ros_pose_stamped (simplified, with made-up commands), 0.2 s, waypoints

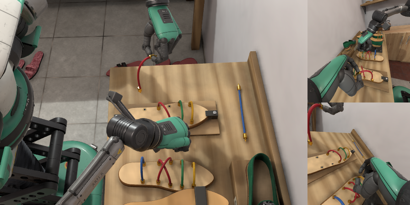R 524 -120 993, 0 2 -100, 87 50 1, 8, tips 17 31 106, 18 63 108, 6 43 74, -10 41 66, -21 39 59. L 483 89 1061, -31 -34 -89, -59 80 -10, 1, tips 18 -35 106, 19 -56 108, 7 -44 64, -10 -43 57, -22 -41 52. Base. Camera 511 -521 1813, -3 54 -84, 100 0 -3
right_pose: {position: {x: 0.5239, y: -0.1198, z: 0.9926}, orientation: {x: -0.500, y: -0.866, z: -0.009, w: 0.002}}
right_gripper: {position: 0.0076}
right_thumb: {thumb_x: 0.0174, thumb_y: 0.0307, thumb_z: 0.1065}
right_index: {index_x: 0.0177, index_y: 0.0633, index_z: 0.1077}
right_middle: {middle_x: 0.0062, middle_y: 0.0433, middle_z: 0.0740}
right_ring: {ring_x: -0.0098, ring_y: 0.0406, ring_z: 0.0659}
right_little: {little_x: -0.0210, little_y: 0.0392, little_z: 0.0594}
left_pose: {position: {x: 0.4825, y: 0.0889, z: 1.0611}, orientation: {x: 0.294, y: -0.927, z: 0.119, w: 0.203}}
left_gripper: {position: 0.0006}
left_thumb: {thumb_x: 0.0175, thumb_y: -0.0346, thumb_z: 0.1059}
left_index: {index_x: 0.0186, index_y: -0.0560, index_z: 0.1079}
left_middle: {middle_x: 0.0067, middle_y: -0.0442, middle_z: 0.0643}
left_ring: {ring_x: -0.0100, ring_y: -0.0427, ring_z: 0.0571}
left_little: {little_x: -0.0215, little_y: -0.0411, little_z: 0.0520}
base: {forward: 0.0000, left: 0.0000, turn_left: 0.000}

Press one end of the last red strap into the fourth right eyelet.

right_pose: {position: {x: 0.5147, y: -0.1047, z: 0.9910}, orientation: {x: -0.569, y: -0.822, z: -0.024, w: 0.006}}
right_gripper: {position: 0.0078}
right_thumb: {thumb_x: 0.0171, thumb_y: 0.0308, thumb_z: 0.1067}
right_index: {index_x: 0.0174, index_y: 0.0628, index_z: 0.1075}
right_middle: {middle_x: 0.0062, middle_y: 0.0434, middle_z: 0.0742}
right_little: {little_x: -0.0216, little_y: 0.0390, little_z: 0.0595}
left_pose: {position: {x: 0.4964, y: 0.0623, z: 1.0606}, orientation: {x: 0.368, y: -0.880, z: 0.155, w: 0.257}}
left_thumb: {thumb_x: 0.0177, thumb_y: -0.0379, thumb_z: 0.1042}
left_index: {index_x: 0.0195, index_y: -0.0520, index_z: 0.1059}
left_middle: {middle_x: 0.0067, middle_y: -0.0444, middle_z: 0.0650}
left_ring: {ring_x: -0.0101, ring_y: -0.0429, ring_z: 0.0570}
left_little: {little_x: -0.0210, little_y: -0.0405, little_z: 0.0526}
base: {forward: 0.0000, left: 0.0001, turn_left: 0.000}
